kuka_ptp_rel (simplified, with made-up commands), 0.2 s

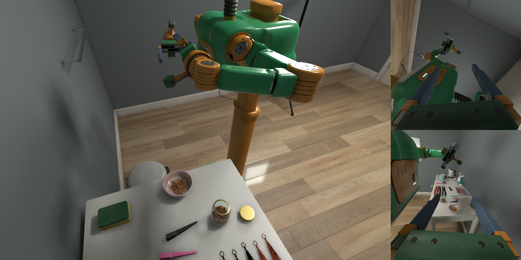R joints -11 19 33 140 -65 89 -46, 250 -72 343, 21 97 -8, 98 -21 4, 80. L joints 38 97 -31 122 -1 68 36, 247 101 440, -8 -99 -12, 49 -14 86, 80. Torso joints 823. Camera 417 689 669, -24 -70 -68, -94 33 -1

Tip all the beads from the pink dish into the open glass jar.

R: PTP_REL {A1 -0.02, A2 0.00, A3 0.04, A4 0.05, A5 0.03, A6 0.00, A7 0.03}
L: PTP_REL {A1 -8.75, A2 -7.10, A3 -4.81, A4 -1.43, A5 5.44, A6 -7.34, A7 1.73}
